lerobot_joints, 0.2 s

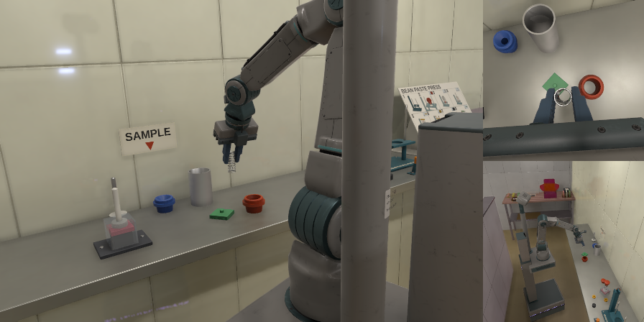R joints 105 16 93 123 -35 34 -150, 485 -175 182, 44 -17 -88, -36 -93 0, 23. Torso joints 527. Base. Camera -257 528 423, 69 -69 -24, -72 -70 -6
{"j1.pos": 105.3, "j2.pos": 16.4, "j3.pos": 92.8, "j4.pos": 123.0, "j5.pos": -35.3, "j6.pos": 33.5, "j7.pos": -149.7, "grip.pos": 21, "t1.pos": 527.5, "forward.pos": 0.0, "left.pos": 0.0, "turn_left.pos": 0.0}

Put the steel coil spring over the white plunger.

{"j1.pos": 101.6, "j2.pos": 13.5, "j3.pos": 95.4, "j4.pos": 121.6, "j5.pos": -31.9, "j6.pos": 35.0, "j7.pos": -148.1, "grip.pos": 18, "t1.pos": 527.6, "forward.pos": 0.0, "left.pos": 0.0, "turn_left.pos": 0.0}
